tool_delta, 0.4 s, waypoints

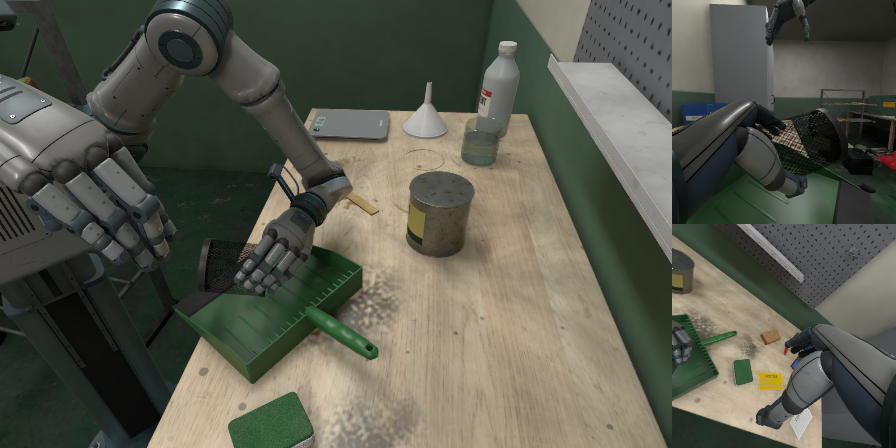R -201 218 277, 0 100 0, 96 0 -28, 93, tips 15 -10 122, 21 103 119, 4 105 123, -13 105 119, -28 101 98. L -160 472 473, -69 55 -48, -16 53 83, 73, tips 15 -2 123, 21 -90 122, 4 -89 123, -13 -85 119, -28 -85 106. Camera 1461, -3 63 78, 100 4 0

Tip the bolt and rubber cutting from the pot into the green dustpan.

R500500500 L500492485509528482485t503476498i499521500m500501500r500502500l500500500
